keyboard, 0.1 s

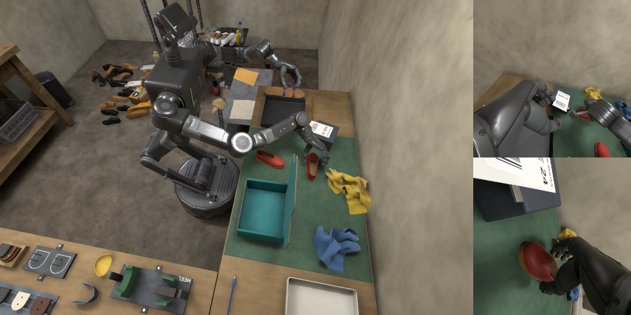R 320 940 627, -12 82 -56, 98 1 -20, 64, tips 15 8 125, 21 88 126, 4 87 125, -12 87 122, -28 86 110. L 227 730 936, 11 61 -78, -99 0 -15, 39, tips 15 -20 124, 21 -74 125, 4 -74 126, -12 -75 122, -27 -77 109. Base. Camera 981, -4 81 58, 100 5 0

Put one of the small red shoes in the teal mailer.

R> f4 x6 thumb 0 4 0 index 0 -1 0 middle 0 -2 0
